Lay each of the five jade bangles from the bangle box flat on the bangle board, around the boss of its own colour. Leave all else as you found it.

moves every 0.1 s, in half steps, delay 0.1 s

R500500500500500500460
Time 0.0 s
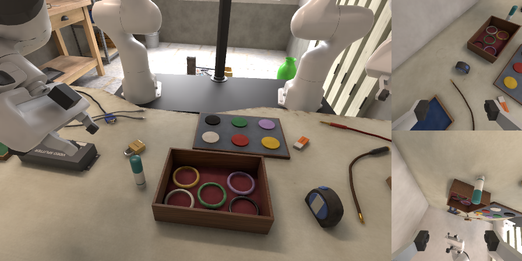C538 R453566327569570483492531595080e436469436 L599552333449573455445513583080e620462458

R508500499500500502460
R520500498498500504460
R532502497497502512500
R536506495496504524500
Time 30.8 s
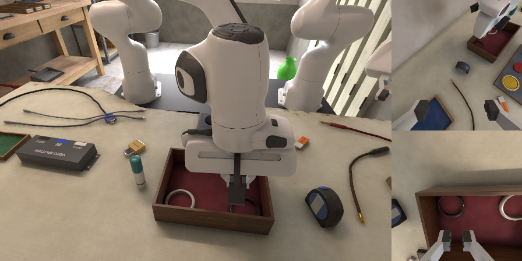C538 R524592319511599490402513517016e464488416 L599552333449573455445513583080e620462458

R496512494
R498506496
R500504500
hold
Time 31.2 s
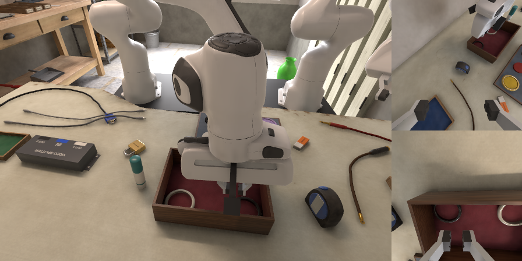C538 R523594318511599491402512518016e464491413 L599552333449573455445513583080e620462458

hold
hold
R500518500
R500540500
R500560502
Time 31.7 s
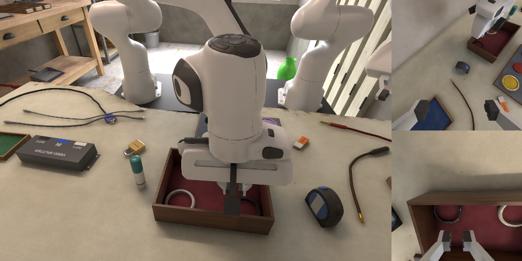C538 R523595318511599490402512518016e464491413 L600552333449573455445513583080e620462458

R500560500
R500548500
R500532500
R500516500
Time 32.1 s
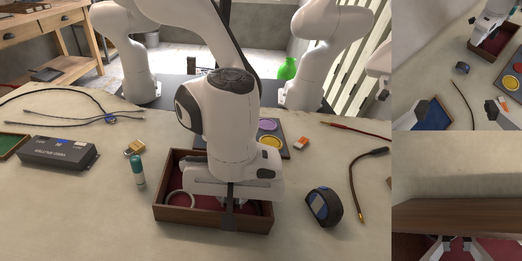C538 R523607318511599491402512518016e466497409 L599552333449573455445513583080e620462458

R500508500
hold
R500502500500500500493
hold
hold
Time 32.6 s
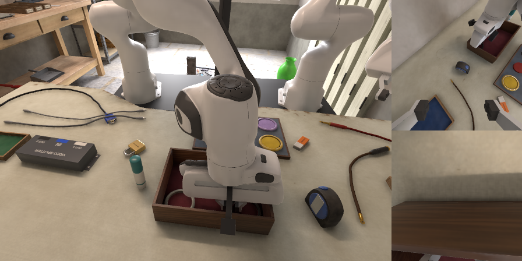C538 R523609318511599491402512518016e467498408 L600552333449573455445513583080e620462458

hold
R500502500500500500497
hold
R500502500500500500497
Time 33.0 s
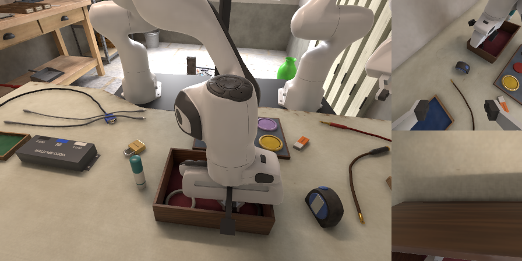C538 R523609318510599491402512518007e467498408 L599552333449573455445513583080e620462458

hold
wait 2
R500488500
R500470504500500498500
R497442516494500496500
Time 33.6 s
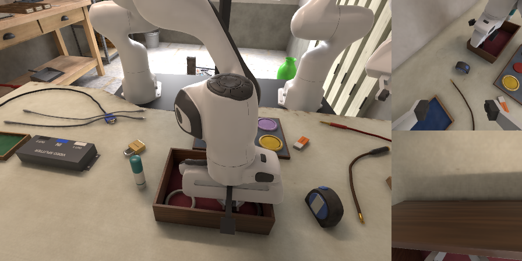C538 R523608318510599491402512518007e467498409 L599552333449573455445513583080e620462458

R495428537490498497500
R491436565486498497500
R487456587482498495500
R484474602482496495500
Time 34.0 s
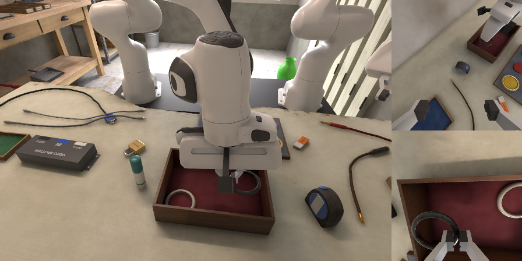C538 R522594329513597482403516515007e463485419 L600552333449573455445513583080e620462458

R482484604486496495500
R482492604494496496500
R482496606500494500500
R484500608504494502500
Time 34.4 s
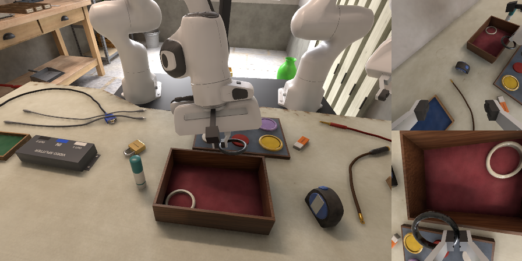C538 R518591351518595473403521511007e460473434 L599552333449573455445513583080e620462458

R484504608508494503500
R482506608513496507500
R482508608517496511500
R482514608517496515500
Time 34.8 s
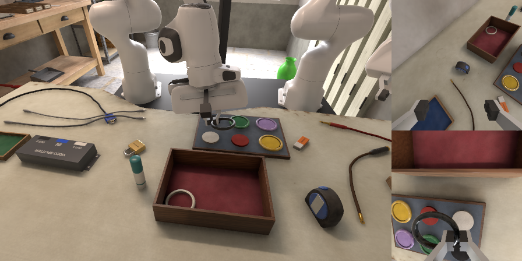C538 R515591375516597479402518509007e456467447 L599552333449573455445513583080e620462458

R482520604517496517500
R483530592515496515500
R488536571513498513500
R493536543
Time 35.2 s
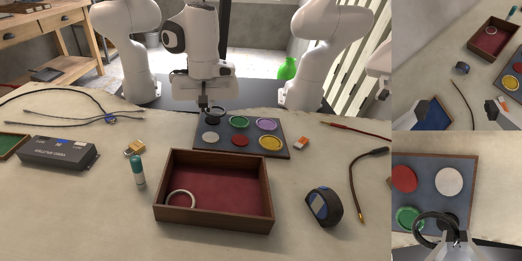C538 R511596396506599490400507507007e454464457 L600552333449573455445513583080e620462458

R498526520504498504500
R498516506
R500510502
hold
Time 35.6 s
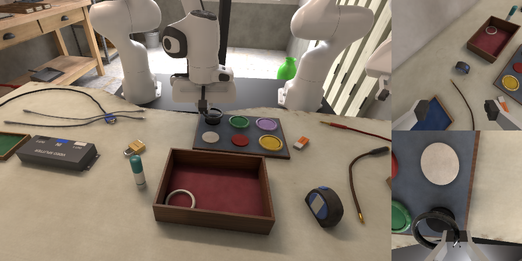C538 R511601400503600493400504507007e455465455 L599552333449573455445513583080e620462458

hold
hold
R500510500500500502500
R500520500502500506500
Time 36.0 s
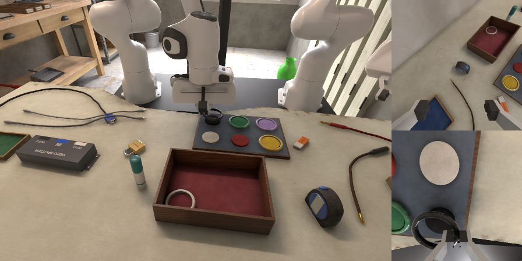C538 R511602400503600493400504507007e456465454 L600552333449573455445513583080e620462458

R500524500502500506500
R500518500
R500512500
R500506498500500500506
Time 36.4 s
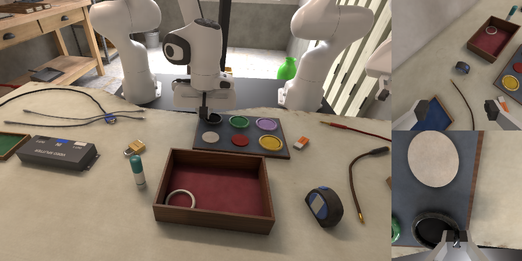C538 R511606400500600494400500507007e458467449 L599552333449573455445513583080e620462458

R500502500
hold
hold
hold
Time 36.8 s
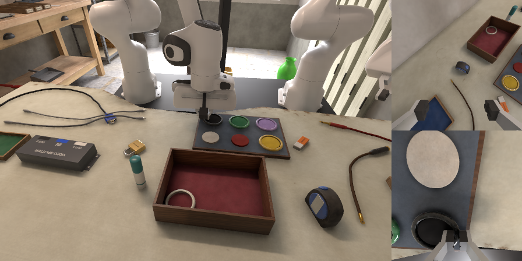C538 R511607400500600494400500507013e458467448 L600552333449573455445513583080e620462458

hold
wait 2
R500486498
R499472492500500500503
R497462460
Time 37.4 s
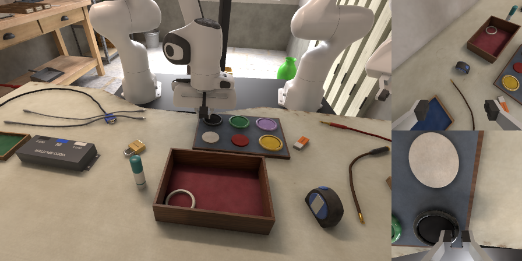C538 R511605400500600494400501507013e458467450 L599552333449573455445513583080e620462458

R494462426496500498500
R492468400489498491500
R492474394481494483500
R489480390476492480500
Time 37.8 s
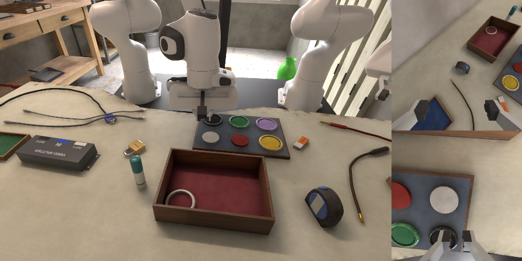C538 R509597383505599488400505505016e455466450 L599552333449573455445513583080e620462458

R491480390475492482500
R491482388481494489500
R489484390490494499500
R490486392497494508500
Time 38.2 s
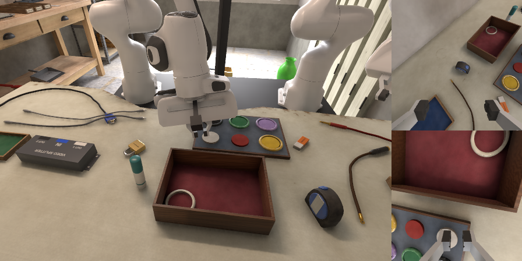C538 R507593359516596475401515497016e454469441 L599552333449573455445513583080e620462458

R488488395503496516500
R488490401512496523500e504530448
R489494409518496529500
R489500417518498527500
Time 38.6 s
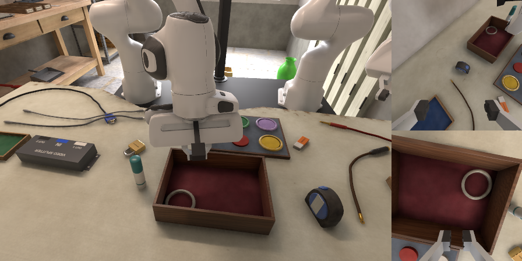C538 R504591336503598482400502493016e455474430 L599552333449573454445513583080e620462458

R490506429516498523500
R494512452509500513500
R500516474502500506500
R501514490500500502500
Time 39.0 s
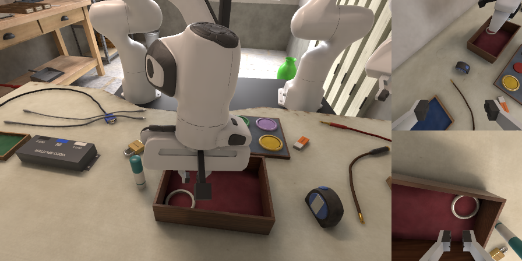C538 R502593323489599492401489492016e458483419 L599552333449573455445513583080e620462458

R500510496
hold
hold
R500500500
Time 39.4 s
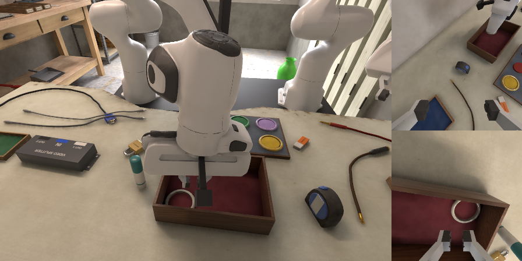C538 R502594322489599492401488492016e459485417 L600552333449573455445513583080e620462458

hold
R500504500
R500518500
R502538500
R502554500
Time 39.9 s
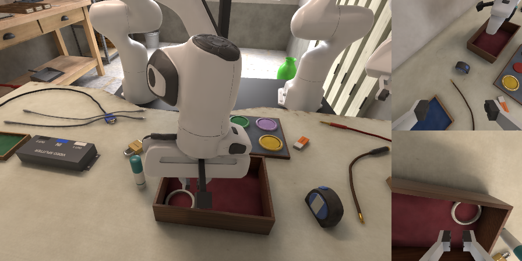C538 R502597322489599492401488492016e459486417 L599552333449573455445513583080e620462458

R502560500
R500550500
R500532500
R500514500
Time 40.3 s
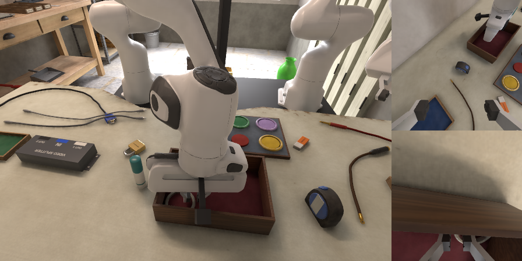C538 R502608322489599492401488492016e461491412 L599552333449573455445513583080e620462458

R500506500
hold
hold
R500504500500500500493
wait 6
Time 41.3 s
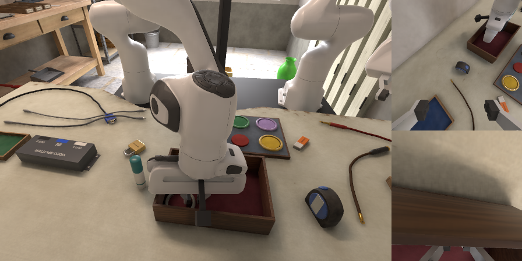C538 R502609322489599492401488492016e461492411 L599552333449573455445513583080e620462458

hold
R500502500500500502497
hold
R498502500500500500497
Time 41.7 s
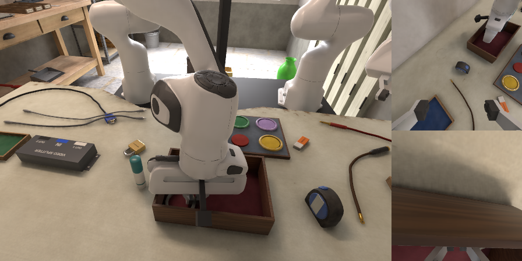C538 R502609322488599492401488492007e462492411 L600552333449573455445513583080e620462458

hold
hold
hold
R498488500
R500470502
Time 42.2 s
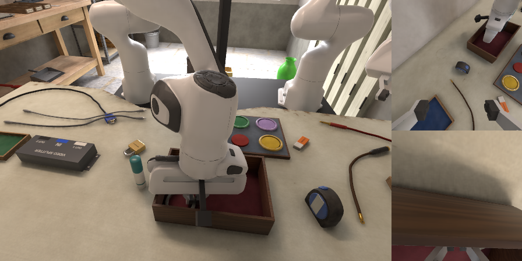C538 R502609322489599492401488492007e462492411 L599552333449573455445513583080e620462458

R507440511498500498500
R512424527496500494500
R518430547489498487500
R525450562482498477500
